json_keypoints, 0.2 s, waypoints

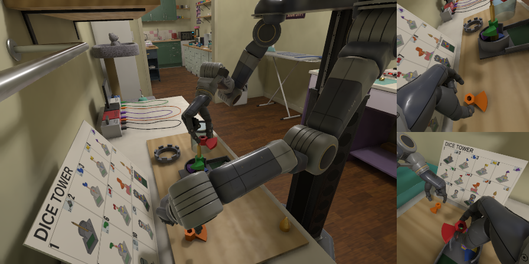R 449 24 189, -9 50 -86, 98 18 1, 13, tips 15 26 124, 16 62 126, 6 45 63, -10 43 56, -22 42 51. L 554 209 69, -20 -8 -98, -37 93 0, 35, tips 15 -12 124, 15 -81 126, 6 -44 74, -10 -41 66, -22 -39 60. Base. Camera 628 560 502, -27 -85 -46, -95 32 -4
{"right": {"points": [459.2, -35.2, 292.8, 432.7, 21.5, 189.1, 464.7, 27.4, 189.3], "thumb": [15.3, 26.1, 124.0], "index": [15.7, 61.8, 125.7], "middle": [6.4, 45.5, 62.6], "ring": [-9.9, 42.6, 55.9], "little": [-21.8, 41.7, 50.6]}, "left": {"points": [578.7, 218.4, 186.0, 544.1, 234.2, 68.9, 564.7, 183.0, 68.9], "thumb": [15.2, -12.3, 124.4], "index": [15.4, -81.1, 125.6], "middle": [6.0, -43.9, 74.4], "ring": [-10.0, -40.6, 66.1], "little": [-21.5, -38.7, 59.6]}, "base": [0.0, 0.0, 0.000]}

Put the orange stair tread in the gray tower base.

{"right": {"points": [454.5, -60.5, 294.7, 442.7, -0.7, 190.9, 462.7, -0.3, 190.7], "thumb": [16.3, 40.3, 120.6], "index": [17.6, 48.2, 120.6], "middle": [6.4, 45.5, 62.5], "ring": [-10.4, 42.1, 56.5], "little": [-21.5, 41.7, 50.4]}, "left": {"points": [578.6, 218.7, 185.9, 544.0, 234.6, 68.8, 564.8, 183.0, 68.9], "thumb": [15.3, -12.4, 124.4], "index": [15.4, -81.2, 125.6], "middle": [6.0, -43.9, 74.5], "ring": [-10.1, -40.6, 66.3], "little": [-21.3, -38.7, 59.6]}, "base": [-0.2, 0.1, 0.000]}
